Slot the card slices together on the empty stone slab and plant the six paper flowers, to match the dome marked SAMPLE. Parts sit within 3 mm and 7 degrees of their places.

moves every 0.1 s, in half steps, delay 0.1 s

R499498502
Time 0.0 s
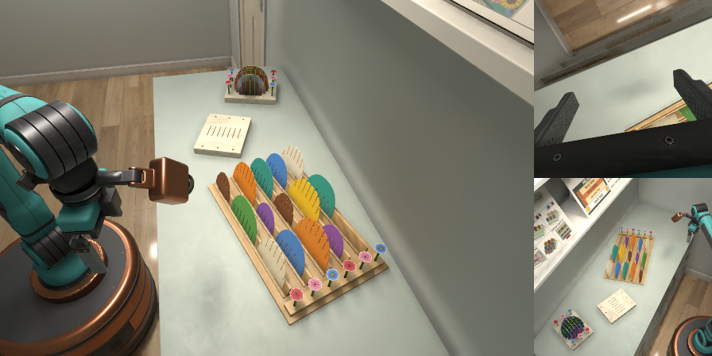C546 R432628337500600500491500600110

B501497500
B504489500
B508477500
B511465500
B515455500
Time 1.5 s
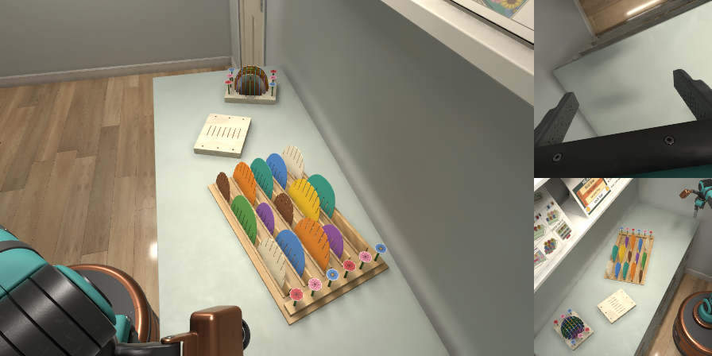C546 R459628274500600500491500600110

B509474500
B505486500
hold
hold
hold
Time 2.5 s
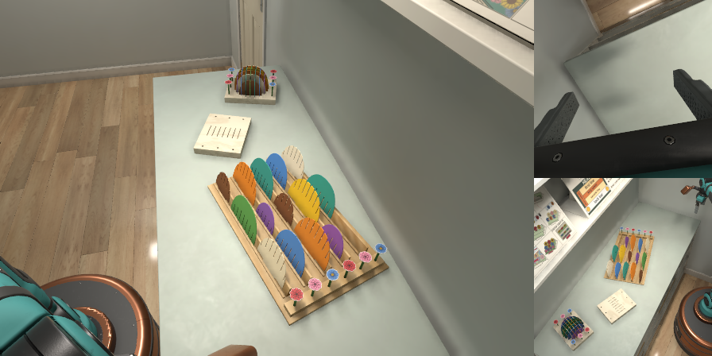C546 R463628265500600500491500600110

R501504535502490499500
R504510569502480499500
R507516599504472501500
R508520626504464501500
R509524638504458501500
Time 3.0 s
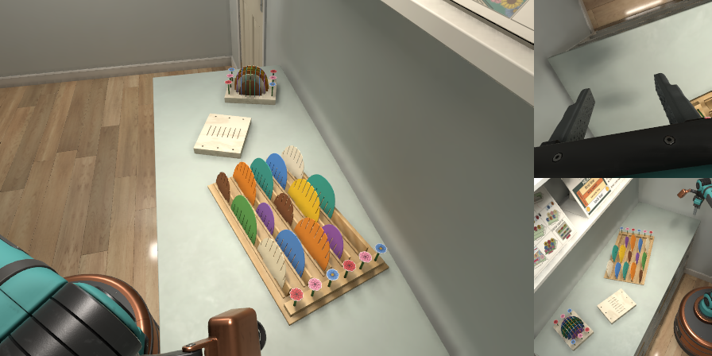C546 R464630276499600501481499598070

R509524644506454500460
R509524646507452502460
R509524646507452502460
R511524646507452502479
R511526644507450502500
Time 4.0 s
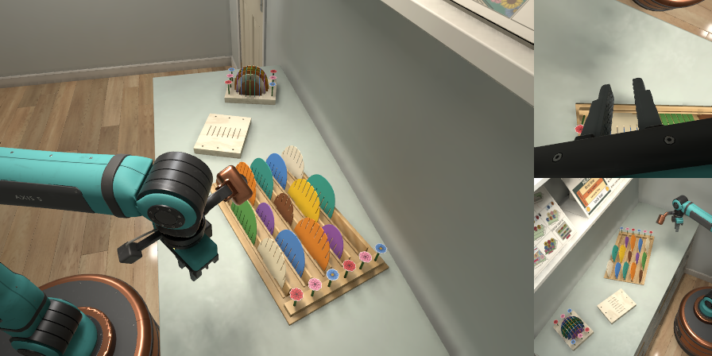C546 R469641333492600505424491564024

R508524634505450505500
R508524632505450505500
R508522632506450507500
R510522632504450507500
R510524634504450507500
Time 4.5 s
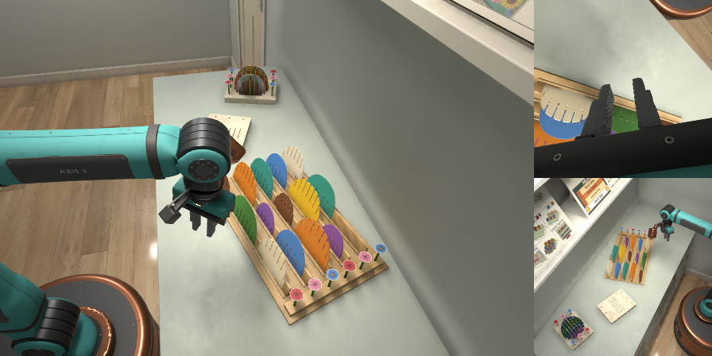C546 R470646359487599504407486534024

R509524636503450505500
R509524636503450505500
R509524638502450506500
R510524640502450508500
R510526642500450508500
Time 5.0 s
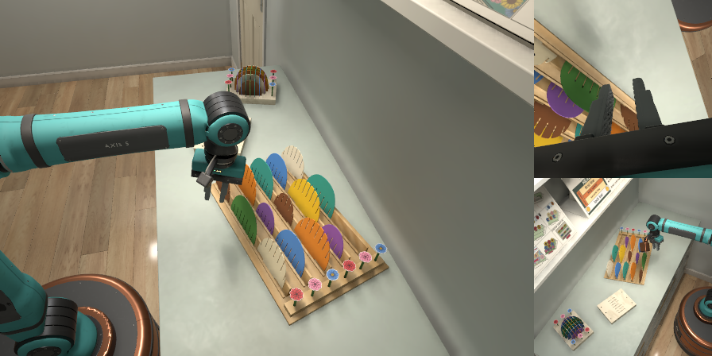C546 R473651386482598499402482500024

R510526642500452508500
R512526640500452506500
R511532638502454506500
R508540634502456506500
R501554615501462504500
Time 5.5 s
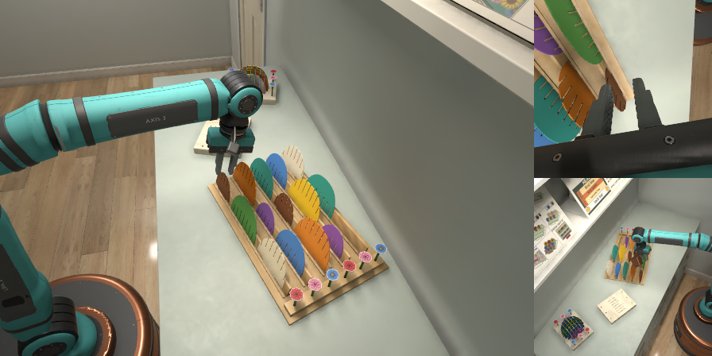C546 R475657414479597492408477468024

R497564592499468504500
R494560555
R493546527501490502500
R494526508
hold
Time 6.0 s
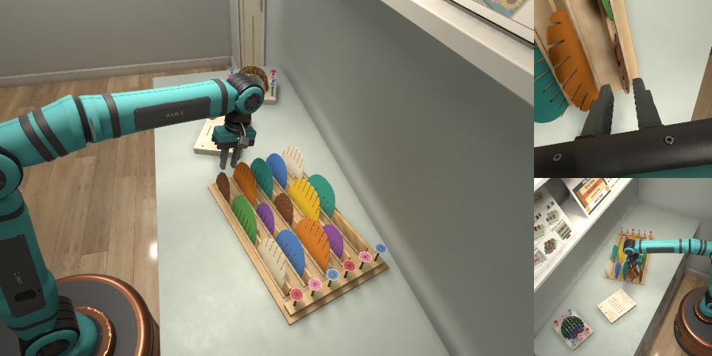C546 R475668429478597487416474453024

hold
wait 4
R497496497
R497494497
hold
hold
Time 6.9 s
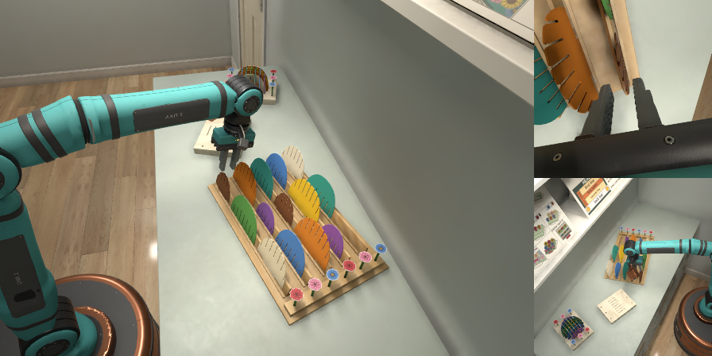C546 R474669429478597488416475453024

hold
hold
R495514495
R490532494
R487544491
R488544493
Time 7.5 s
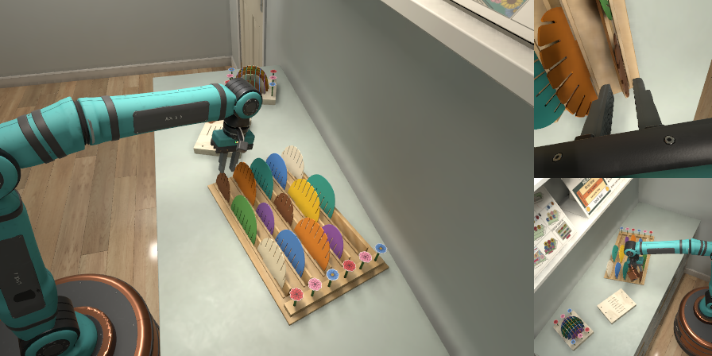C546 R474672429478597488416475453024

R490536492
R492526494
R495514495
R497506497
hold
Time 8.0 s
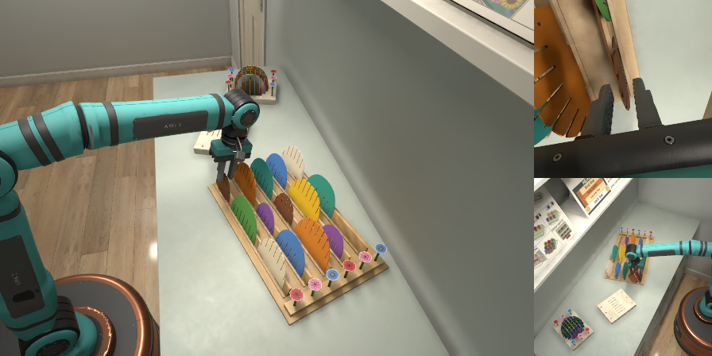C546 R472678428478597487416475453024

R499498498500500500476
hold
hold
R498498499
hold
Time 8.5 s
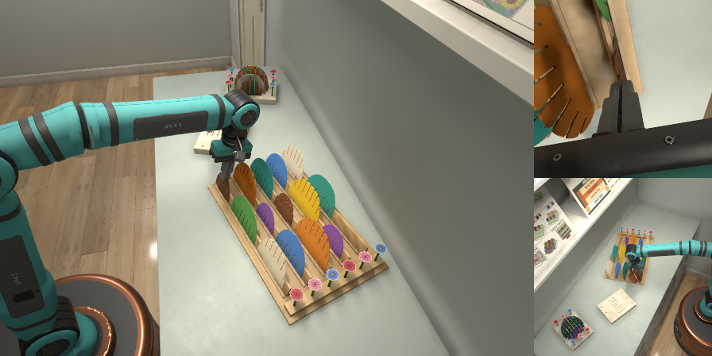C546 R472679428478597487416475453001

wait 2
R500482500
R504462501
R510428506
R512402515
R503396545501508496500
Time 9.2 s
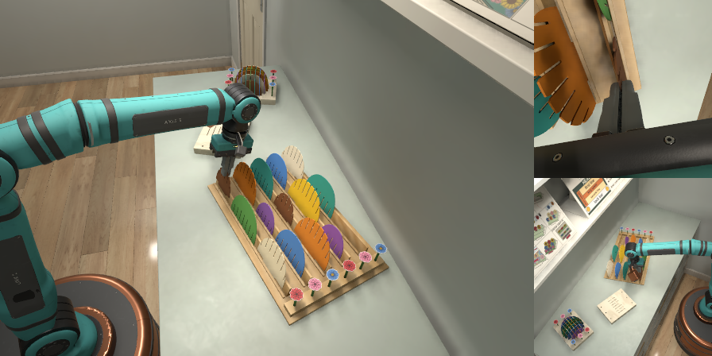C546 R473672429478597488416475453001

R489406577502518493500
R471436609506528490500
R459462627505534488500
R451484637507536486500
R448496640505538486500
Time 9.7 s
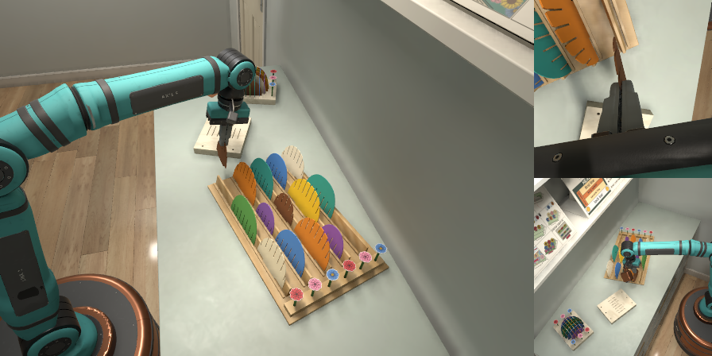C546 R470658446482598492408480465001

R446502640505538486500
R445504638505538486500
R445504638504538484500
R447506638504538484500
R447512638502536485500
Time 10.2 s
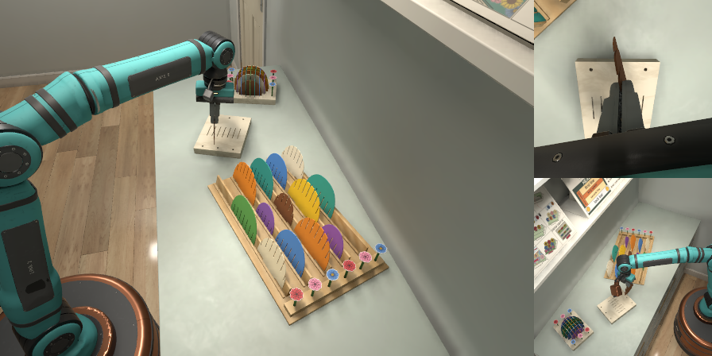C546 R460658474491600498401491490001

R448520633503534487500
R452536618501530487500
R461548595501526489500
R474552560
R486544533
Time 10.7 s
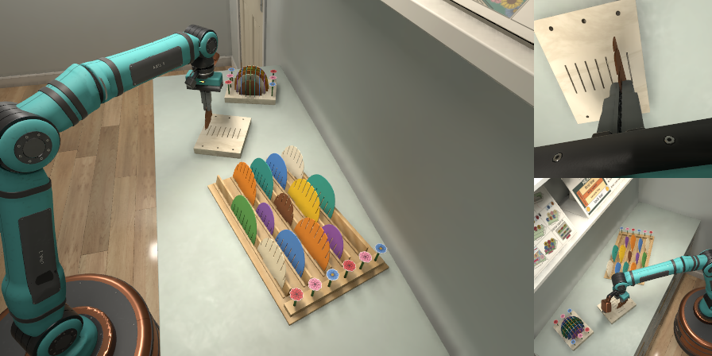C546 R451665499499600499401499513001

R493526512
R497512503
R498502499502500499500
R498498499
hold
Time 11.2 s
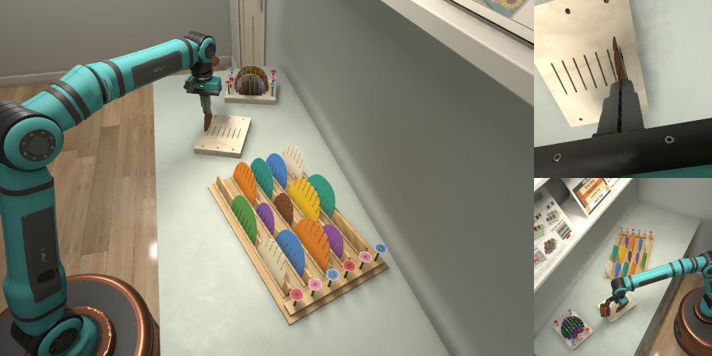C546 R450670502500600499401500514001

hold
R498500499
R498504499
R498508499
R497510497
R497512497502500499500
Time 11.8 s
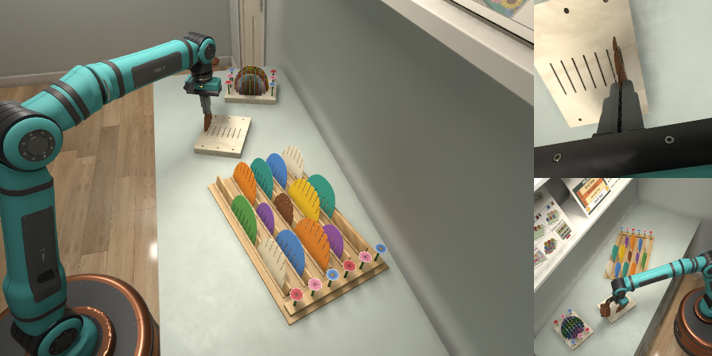C546 R450670502500600500401500514001

R497512497
R498512499
R498512499
R498512499
R498510499
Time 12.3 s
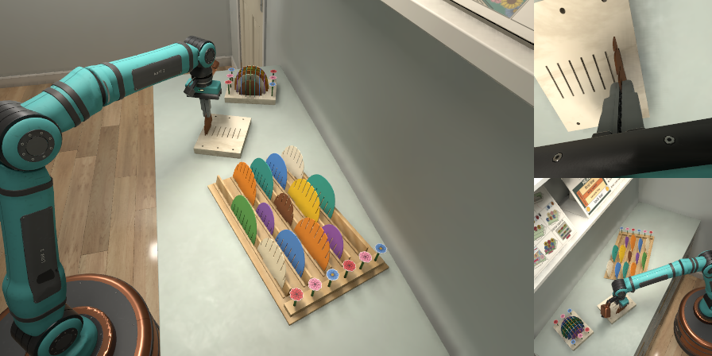C546 R450673502500600500401500514001

R499510498
R499508498
hold
hold
hold
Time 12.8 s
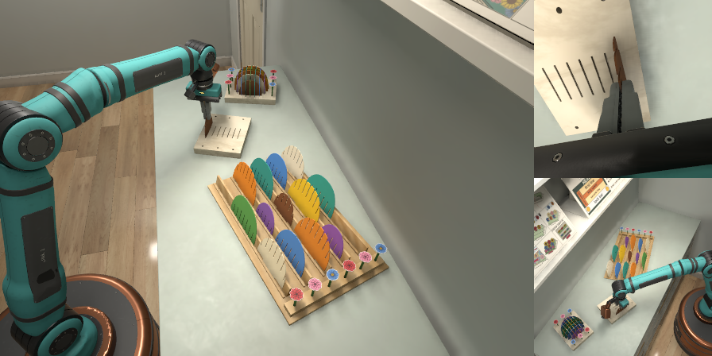C546 R450676502500600500401500514001

R498498499500500500513
hold
hold
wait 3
R499480496
R499462496
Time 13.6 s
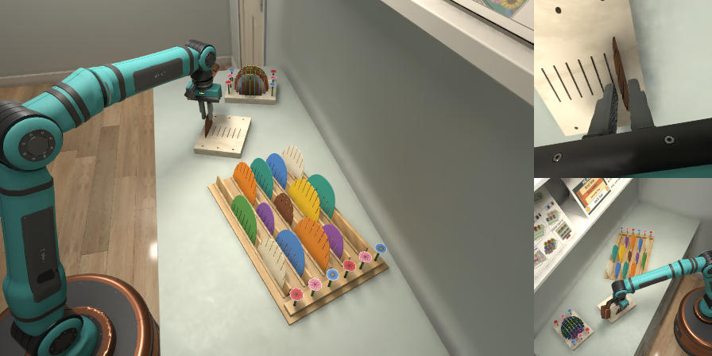C546 R450676502500600500401500514014

R504426493500498500500
R515402488500496500500
R544394472501488502500
R573406454501482504500
R600430439502474506500
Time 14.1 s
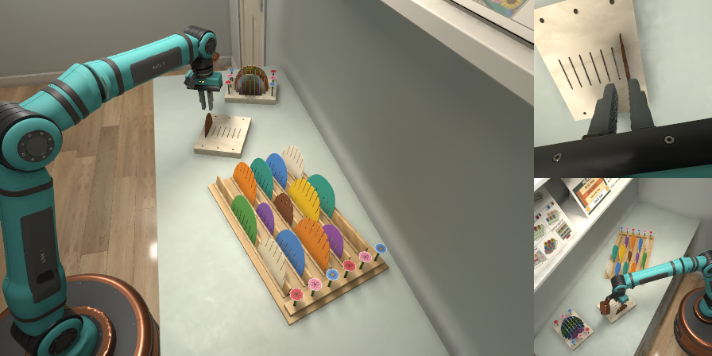C546 R452663500500600500401500512014

R616452428500472506521
R623472424499470504500
R624484422499470504500
R624494422499468504500
R624498422497468505500
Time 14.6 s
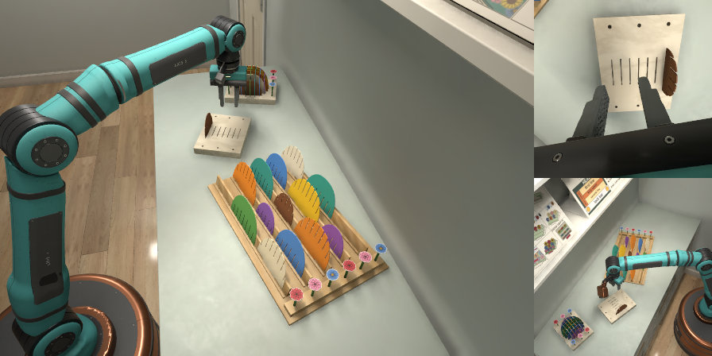C546 R474653487496600500400496493035

R624500420497468505500
R624500420497468505500
R624500420497468505500
R624502420497470505500
R624508422497470505500
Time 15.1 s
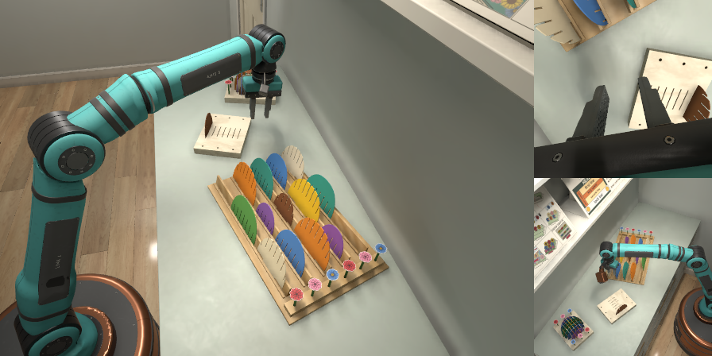C546 R500654471492600498405492471035

R622516422497472505500
R605532429497476503500
R585546438497480503500
R553550457
R526540474
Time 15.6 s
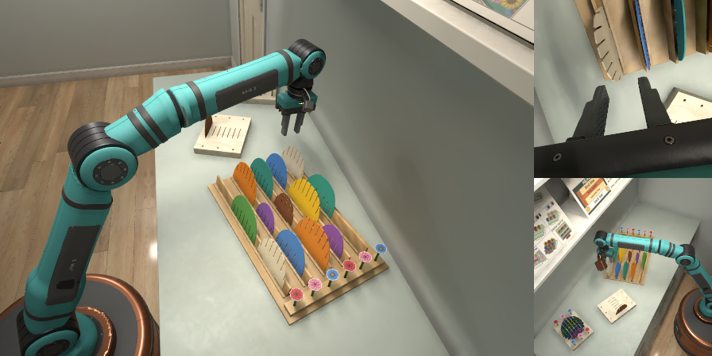C546 R523658457489599495412488454035

R509526487
hold
hold
hold
hold
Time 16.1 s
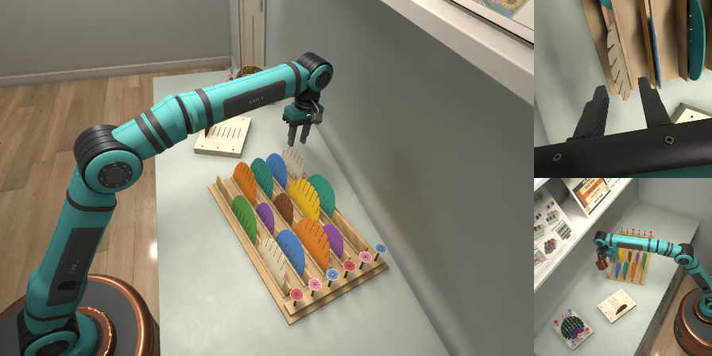C546 R527664454489599494413487452035

R495514497
R493530496
R491542496
R491542496
R493532496
R495524497
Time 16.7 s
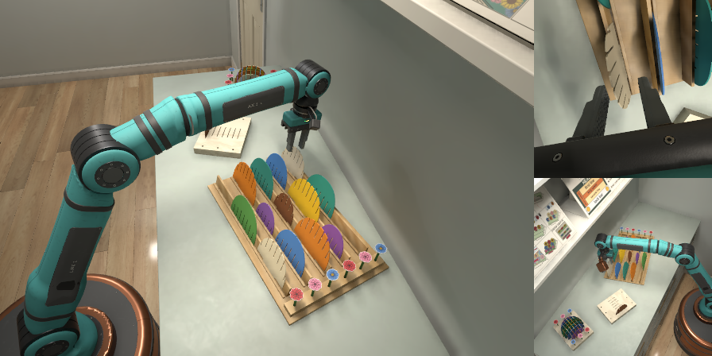C546 R526670454489599494413487452035

R497512497
hold
R498500499
hold
R498498499500500500465
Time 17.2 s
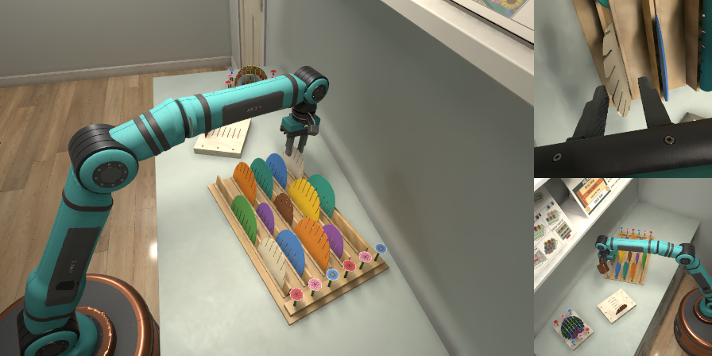C546 R525674453489599494413487452035

hold
hold
hold
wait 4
R499480498
R502460499
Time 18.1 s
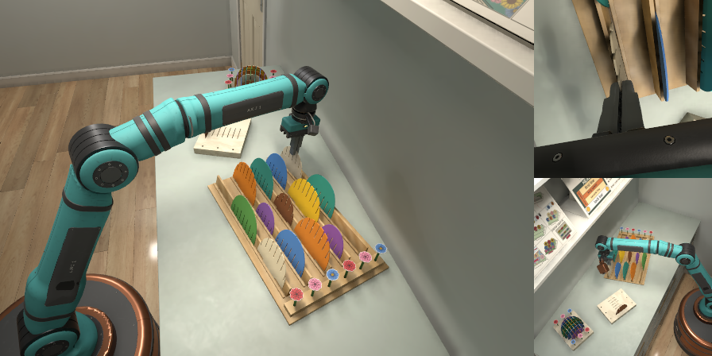C546 R525674454489599493413487452001

R503426503
R498402509502502499500
R474392527501508498500
R444400546501516496500
R411426563501524496500
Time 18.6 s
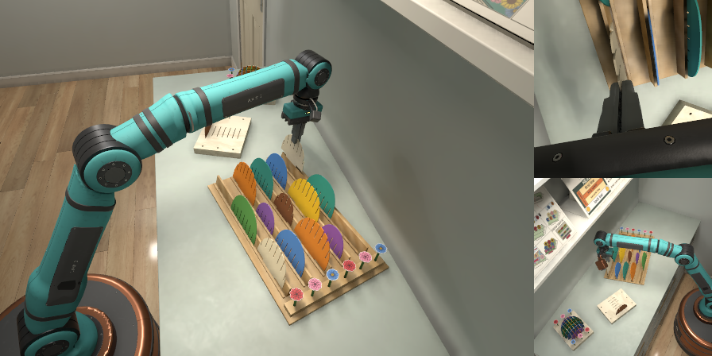C546 R525661455489599494413488453001

R391452572503528495500
R381476575503530495500
R377492576503530495500
R375502576502532493500
R375508576502532493500
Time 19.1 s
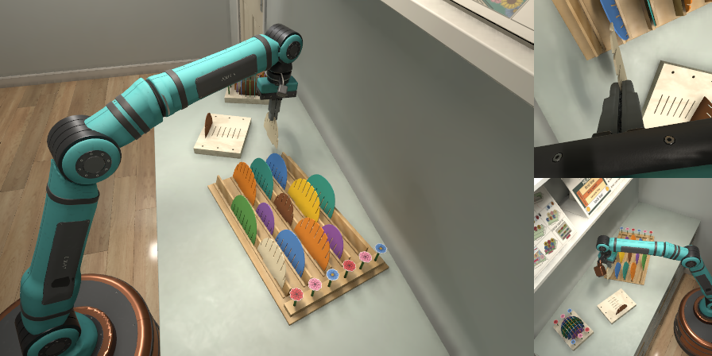C546 R505651469492600497405491469001

R375510574502534493500
R375512574503534495500
R375514574503532495500
R375514574503532495500
R374520572500530494500
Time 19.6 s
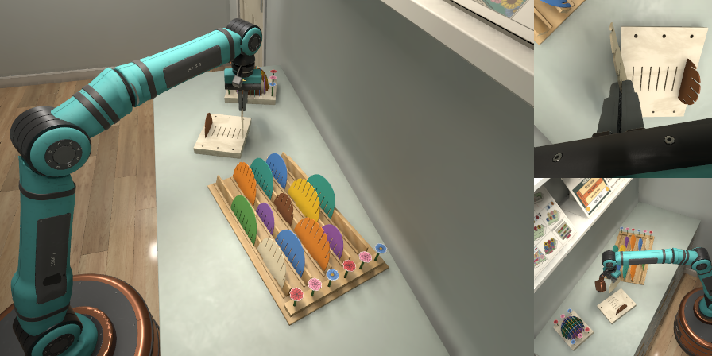C546 R481654485496600499400496492001

R380528571500530494500
R394542561501524496500
R414554549501520498500
R444554531501512498500
R469544514
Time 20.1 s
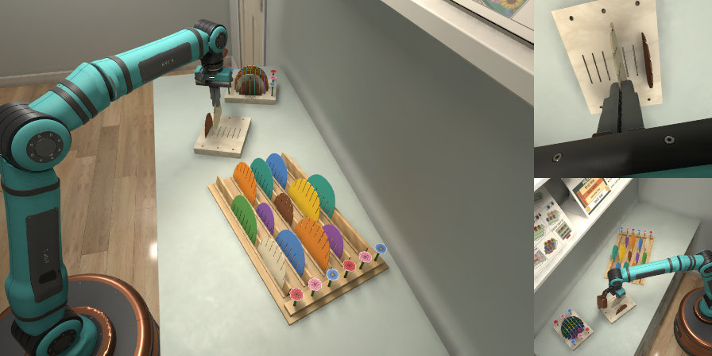C546 R458661499500600499401500512001

R486524504
hold
R498500499
hold
hold
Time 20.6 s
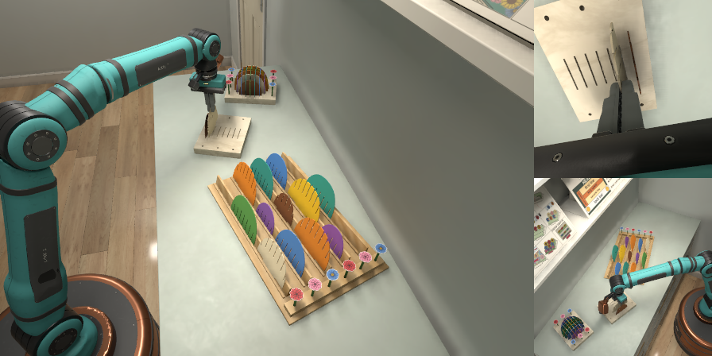C546 R454667501501600499401501514001

R498500499
R498504499
R498508499
R498510499
R499512498
R499512498
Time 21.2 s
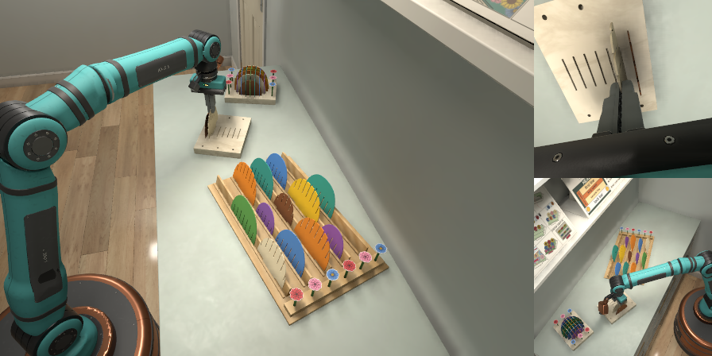C546 R454669501500600500401501514001

R499512498
R498510499
R498508499
hold
hold
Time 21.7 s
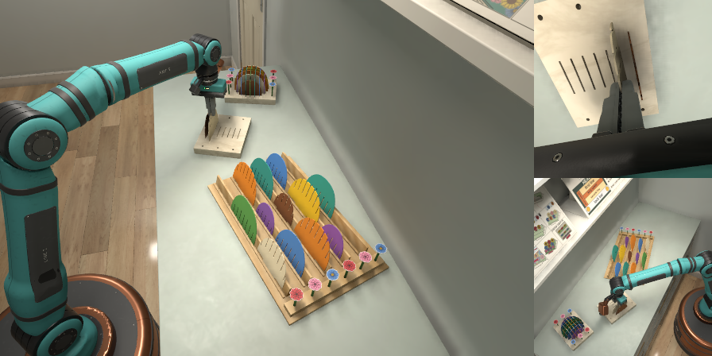C546 R454672501500600499401501514001

R499500498500500500513
hold
hold
hold
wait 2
R498480499
